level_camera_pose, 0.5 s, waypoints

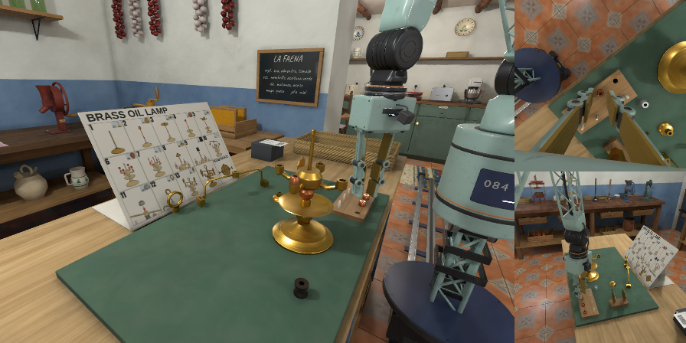R 305 272 624, 0 100 0, -98 0 -20, 32. Camera 355, 1 35 94, 100 -3 0
R576568406500600500402500480032

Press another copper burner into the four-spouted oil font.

R576575406
